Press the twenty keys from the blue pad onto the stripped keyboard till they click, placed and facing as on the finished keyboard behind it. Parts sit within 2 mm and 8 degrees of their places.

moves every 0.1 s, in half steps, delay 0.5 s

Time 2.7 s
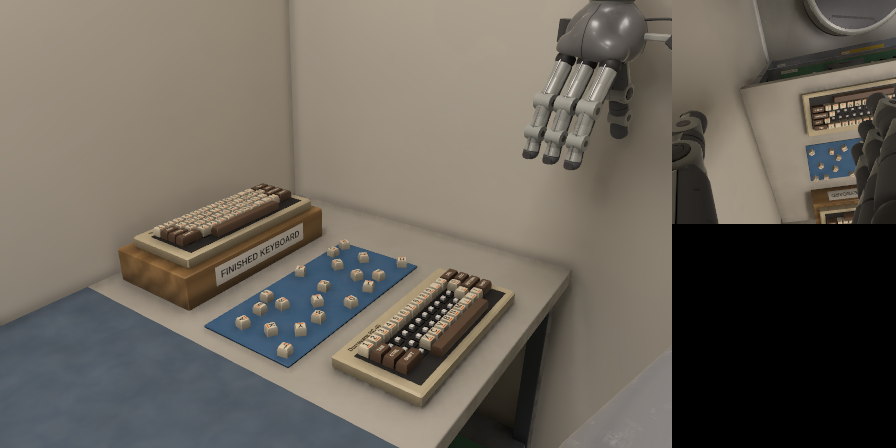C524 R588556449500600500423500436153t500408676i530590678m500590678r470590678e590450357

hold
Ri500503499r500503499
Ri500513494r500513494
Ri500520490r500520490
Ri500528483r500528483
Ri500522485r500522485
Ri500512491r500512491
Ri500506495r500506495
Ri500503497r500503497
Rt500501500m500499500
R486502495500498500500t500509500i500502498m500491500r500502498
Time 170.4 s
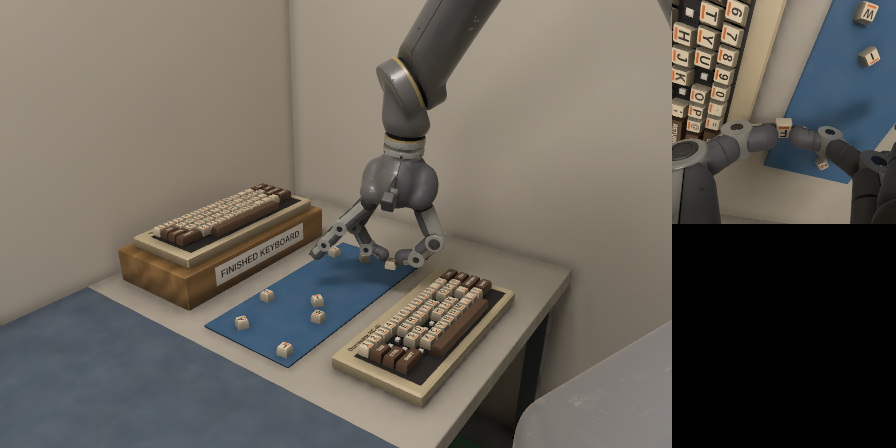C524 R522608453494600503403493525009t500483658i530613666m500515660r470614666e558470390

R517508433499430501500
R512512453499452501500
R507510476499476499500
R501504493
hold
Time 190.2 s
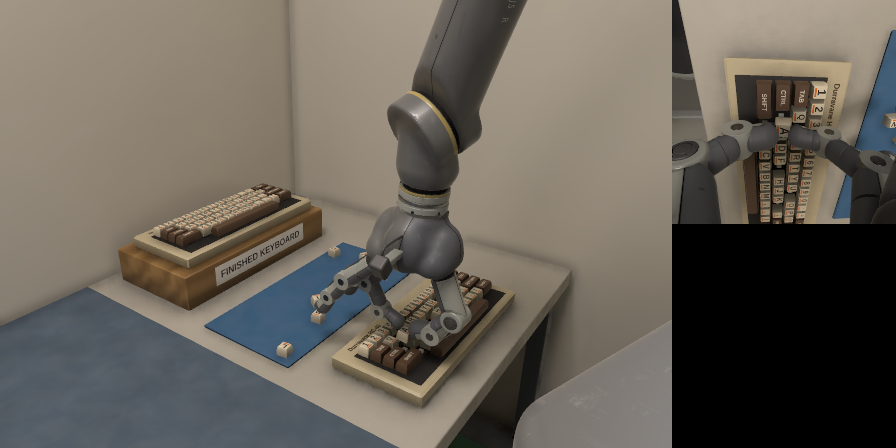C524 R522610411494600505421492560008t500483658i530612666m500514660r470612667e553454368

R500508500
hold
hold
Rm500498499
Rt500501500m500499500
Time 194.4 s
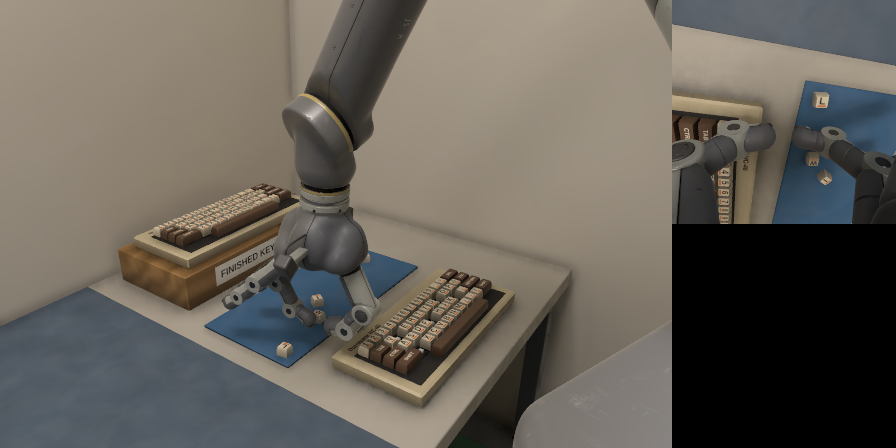C524 R491612415495600503413495549015t500480658i530625657m500518660r470622659e537463373

R501512501
R500520503
R500518503
R500510500
hold
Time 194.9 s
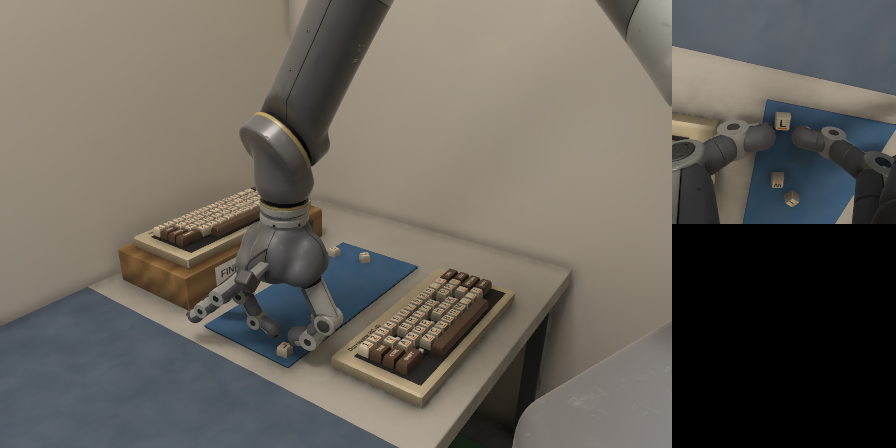C524 R482616416495600503411494545015t500480658i530625657m500518660r470622659e530468376

hold
hold
Rt500505500m500495500r500503497
hold
Rt500505500m500495500
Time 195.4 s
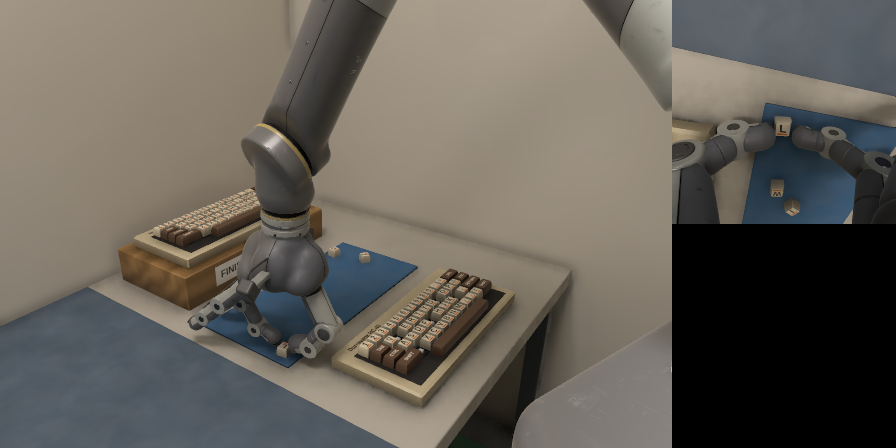C524 R482620417495600503411494545015t500480658i530625657m500518660r470622659e529470377

Rt500501500m500499500r500503497
Rt500501499i500499501m500497498r500502498
Ri500496503r500499500
R500500500i500495504m500496498r500499501
R500496500i500496504r500499501
R500490500t500502499i500493505
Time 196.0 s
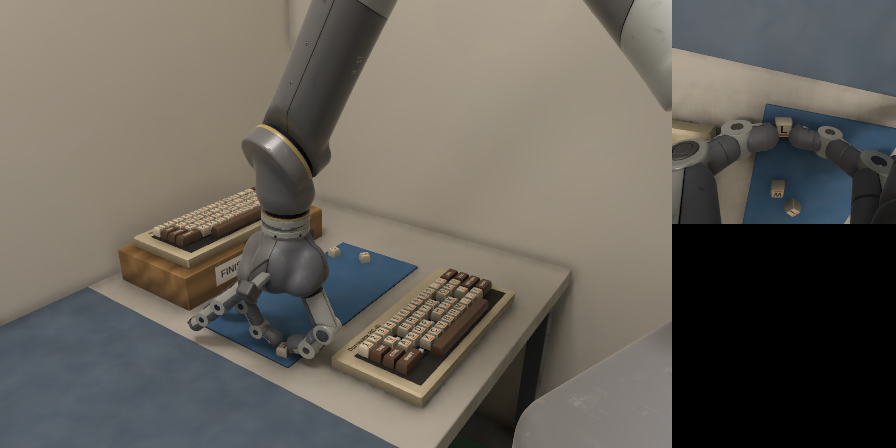C524 R482620417495600503411494545009t500483658i530625657m500515660r470621660e529470377

R500486500
R500484500
R500482500i500497502m500497499r500499500
R514472505500510500500
R537454513500528500500
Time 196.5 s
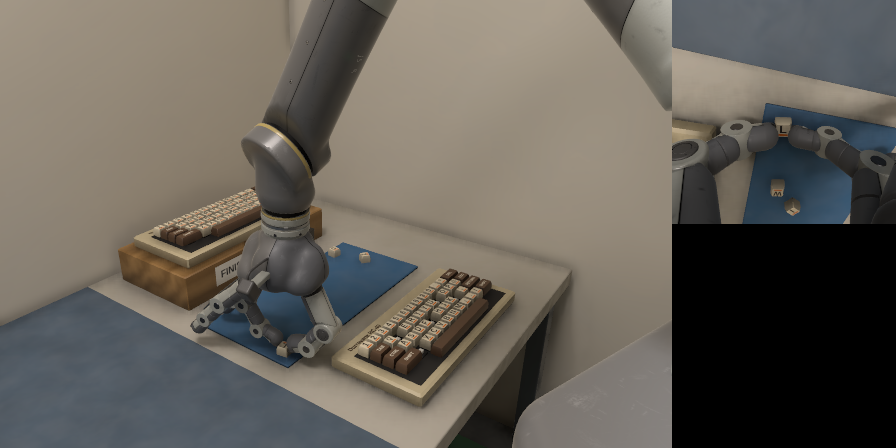C524 R482619417495600503411494545009t500482658i530620661m500514660r470618663e529470377

R566454527501552501500r500495503
R596476536500574500500
R611494543499586501500
R614500546500590500500
R614500546500590500500
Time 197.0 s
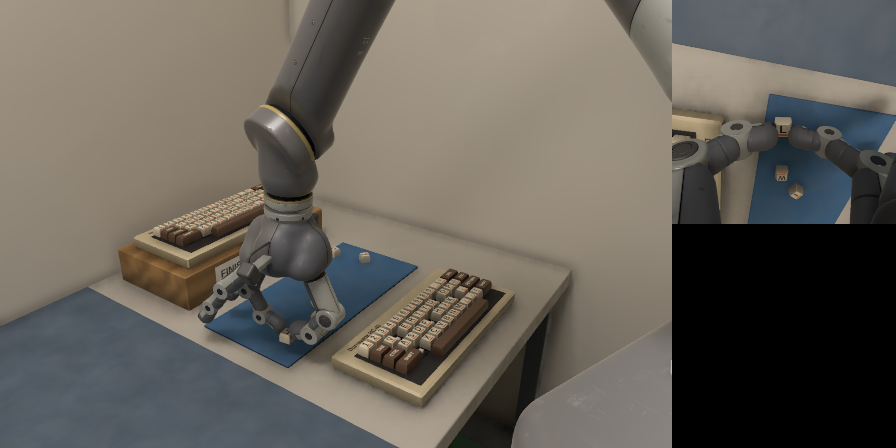C524 R484613417495600503414494551009t500482658i530613666m500514660r470616664e532467375

R611500543501590499500
R613500544501590499500
R613500544501588499500
R601504539501578499500
R577510530501560499500
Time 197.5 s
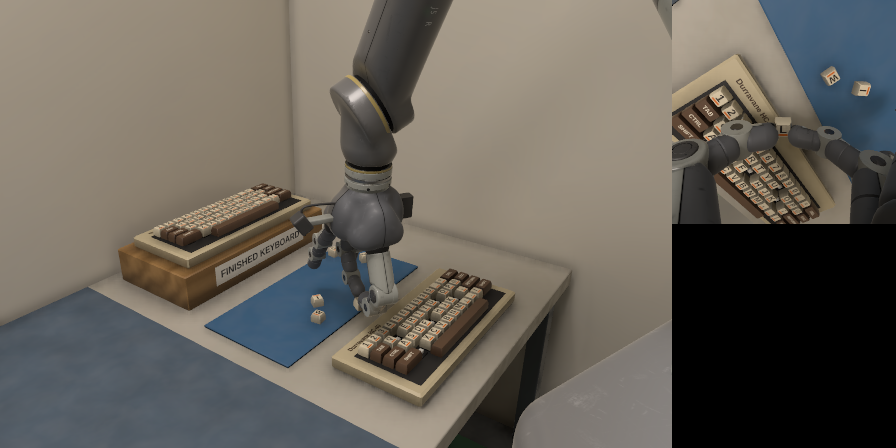C524 R512608428498600506472493596009t500482658i530613666m500514660r470612666e540460371

R547512520501538499500
hold
hold
R499498499
hold
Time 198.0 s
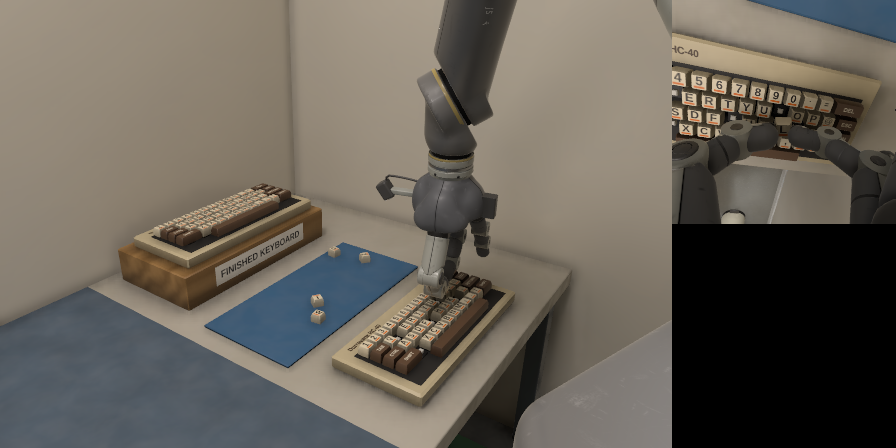C524 R542609439503600506551493586009t500482658i530613666m500514660r470612666e543461374

R500506500500500500500
R500518497
R498522496
R500516497
R500508500
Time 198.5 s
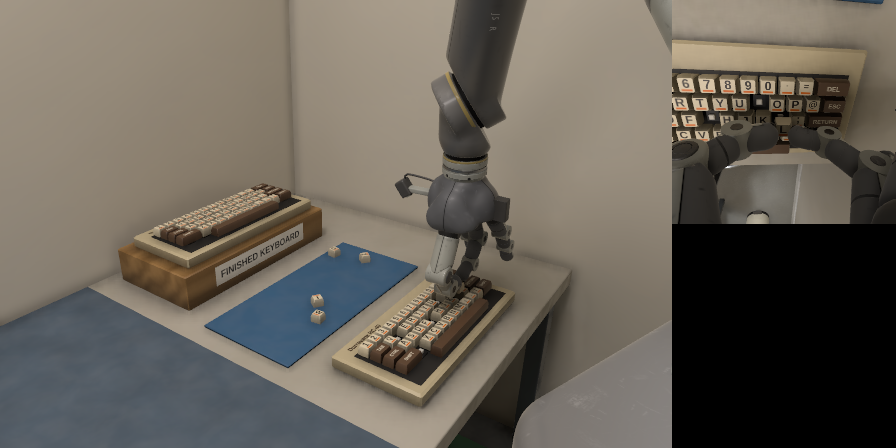C524 R546610441504600506560492580009t500482658i530612666m500514660r470612666e543463376

hold
hold
Rt500501500m500498499
Rt500500501m500499500
R501500501t500498500m500502500
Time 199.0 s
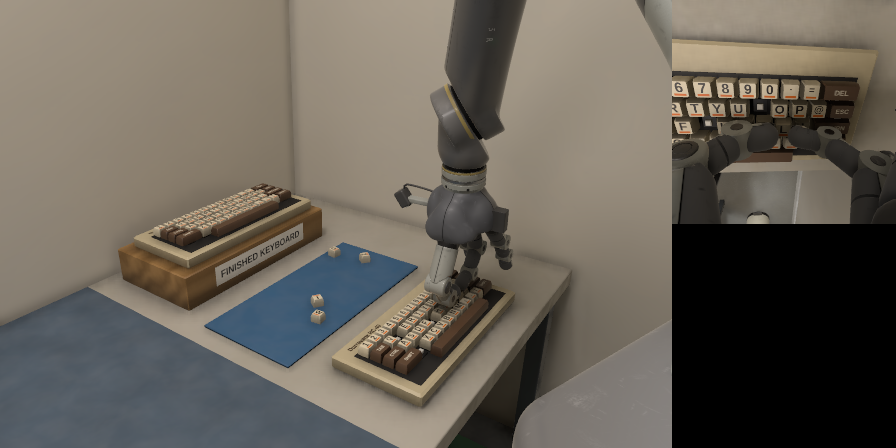C524 R545614441504600506560492580009t500483658i530612666m500514660r470612666e542464378

R501494501499500501500
R501492501
Rt500500499i500504497r500505497
Rt500501500i500508494r500509494
Ri500510493r500510493
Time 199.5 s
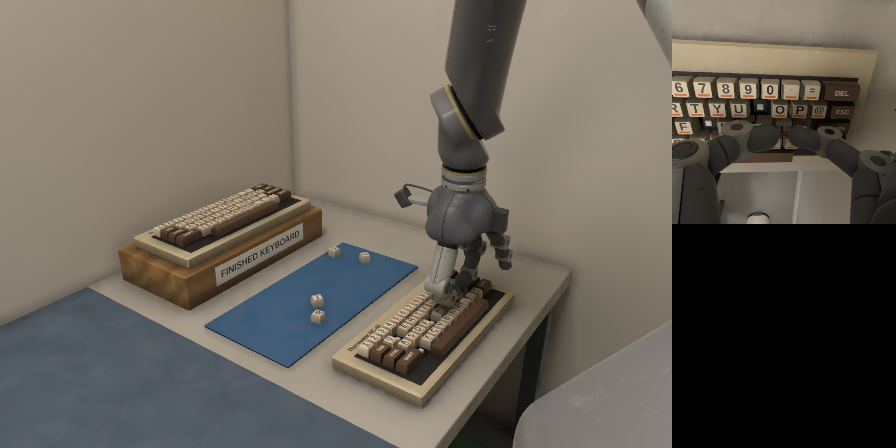C524 R545614441504600506560492580009t500483658i530612666m500514661r470612666e543465379

Ri500508494r500507494
Rt500505500i500505496m500494499r500504496
Rr500502498
hold
Rt500504500m500495500
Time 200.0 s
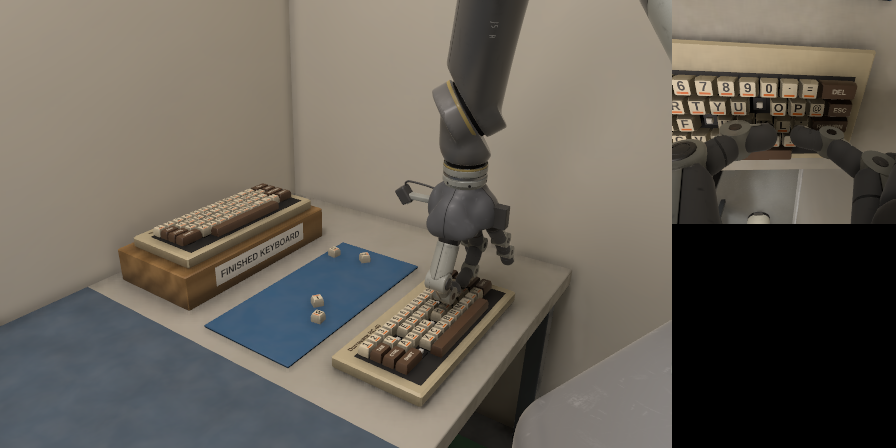C524 R545613441504600506560493580012t500481658i530618663m500516661r470619662e543464378

Rt500504500m500496500
hold
R500506500t500499500m500499500
R500516500t500500499i500499501m500498499r500502498
R499524501i500498501r500501499
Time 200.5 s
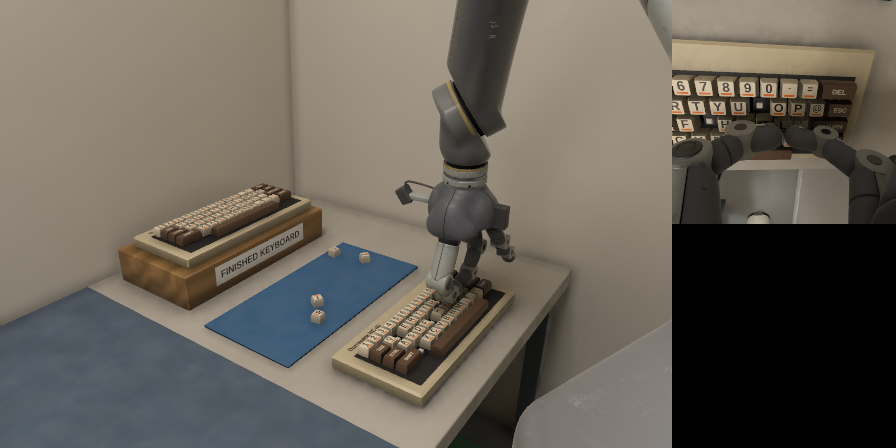C524 R546613441504600506560493580001t500486658i530625657m500511660r470621660e543464378

R500532500i500498502
R500536500r500501499
R500534500t500500503i500498502
Ri500499501
hold
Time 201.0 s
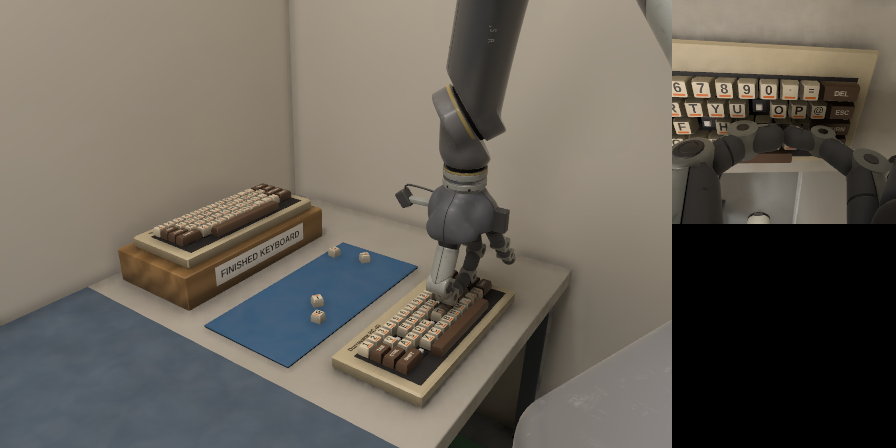C524 R546614441504600506560493580000t500488656i530624657m500508659r470622660e543465379

hold
R500496500499500499500t500499504m500499503r500504497e506496497
R497466503t500496504i500501499m500503503r500505496
R483458520500502500500t500493502i500502498m500508501
R464468538500504500500t500493501m500509500
R440488565499506499500i500503497r500502498
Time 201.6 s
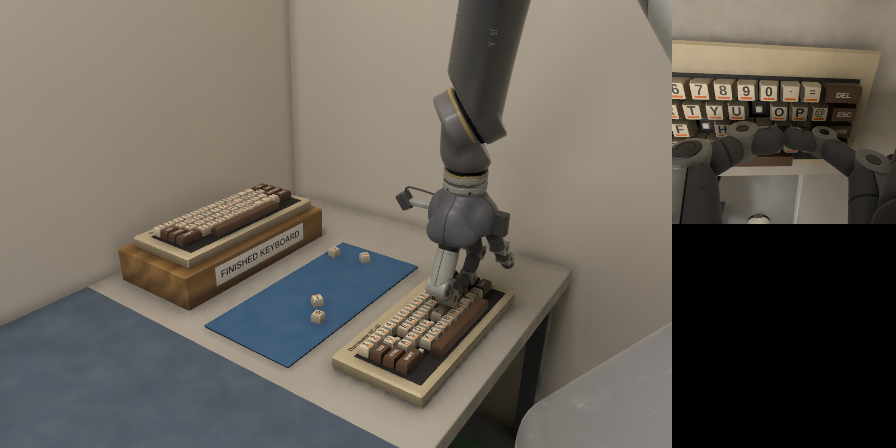C524 R545615441503600506560493580000t500488653i530622659m500509657r470620662e543466380

R422498584499506499500i500504496
R417500589501506499500
R417500587503508500500t500499500
R417500587501508501500
R420504589501508501500
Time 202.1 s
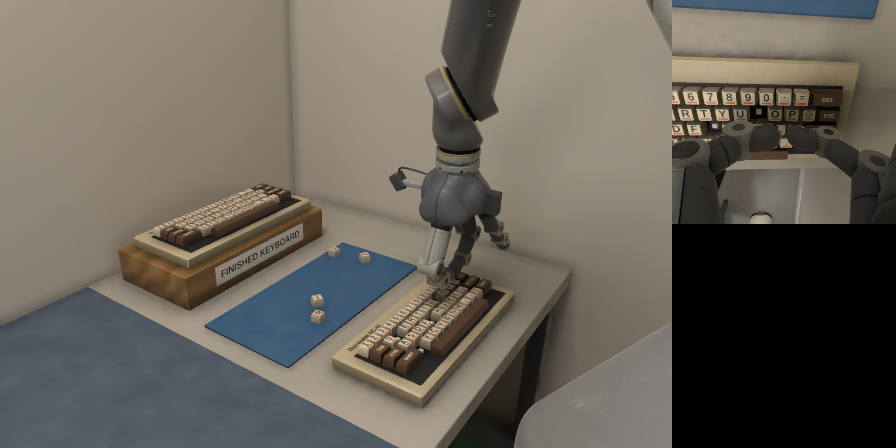C524 R542608445503600505561494579009t500483658i530622660m500515660r470623659e543464378

R422518584501508501500
R427532579501506501500
R438536568501504501500
R452532553503504500500
R474520533504504501500
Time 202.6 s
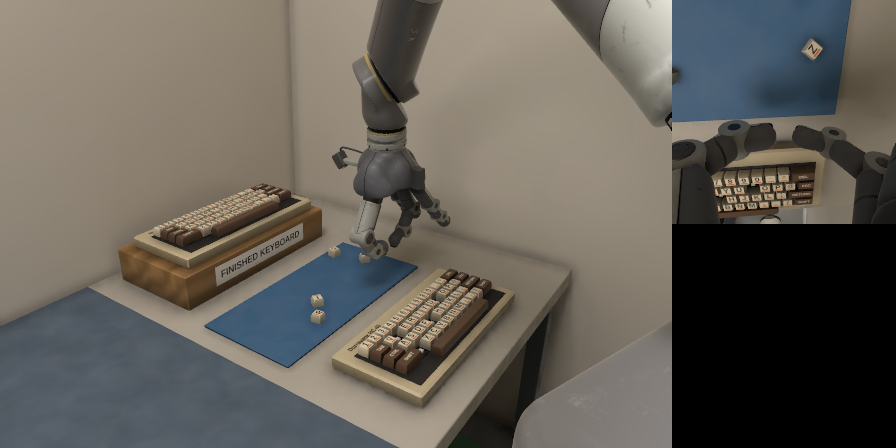C524 R519608469505600504567494574015t500480658i530622660m500518660r470623659e530480388

R490508513503502503500
Rr500503497
hold
hold
R501506501
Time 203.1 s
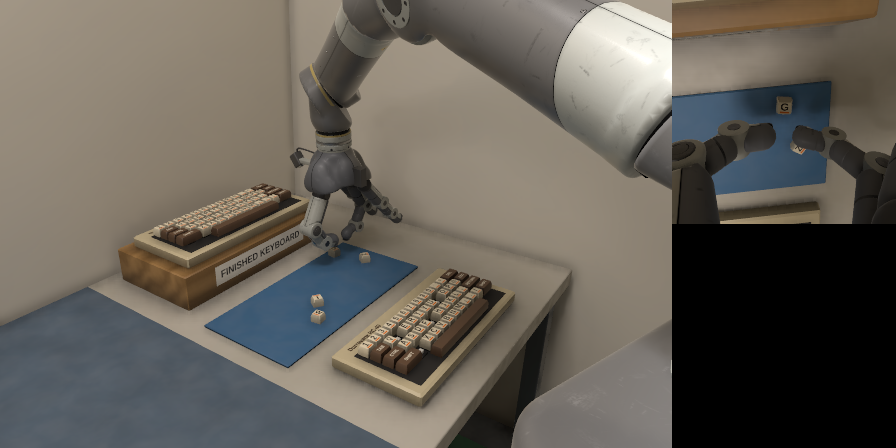C524 R501615488506600503571494570015t500480658i530622660m500518660r470623659e523506400

R501516501
R501520501
R501514501
R500506500
hold
